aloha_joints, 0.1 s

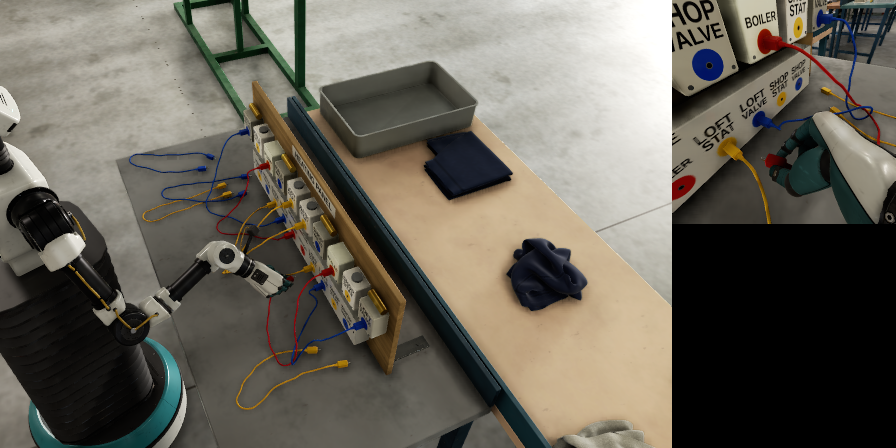R joints 8 30 101 -10 -72 107, 513 -479 74, 64 4 -76, 6 -100 -1, 3, tips 18 34 124, 16 58 126, 7 45 63, -10 42 56, -22 42 51. Torso joints 369. Base. Camera -166 -1383 1506, 48 50 -72, 75 -66 4
[0.134, 0.522, 1.766, -0.168, -1.262, 1.867, 0.03, 0.018, 0.034, 0.124, 0.016, 0.058, 0.126, 0.007, 0.045, 0.063, -0.010, 0.042, 0.056, -0.022, 0.042, 0.051, 0.369, 0.000, 0.000, 0.000]

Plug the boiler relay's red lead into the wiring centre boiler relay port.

[0.193, 0.451, 1.818, -0.200, -1.343, 1.784, 0.00, 0.019, 0.056, 0.116, 0.020, 0.037, 0.117, 0.007, 0.044, 0.063, -0.011, 0.042, 0.056, -0.021, 0.042, 0.051, 0.369, 0.000, 0.000, 0.000]
